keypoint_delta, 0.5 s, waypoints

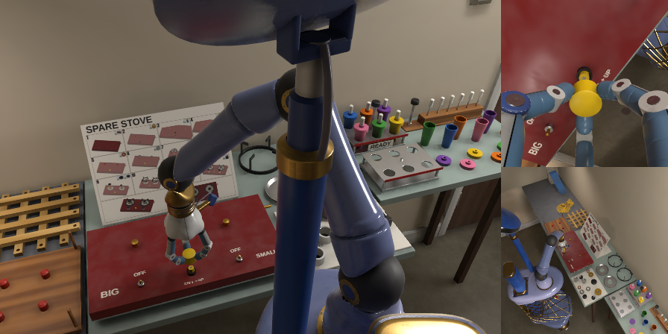R -156 819 687, 0 100 0, 32 0 -95, 26, tips 0 -20 146, 19 11 146, -18 10 146. Base. Camera 948, -1 63 78, 100 1 0

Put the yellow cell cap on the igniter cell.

R500521500504501488494501516t500510496i487492494m512493494
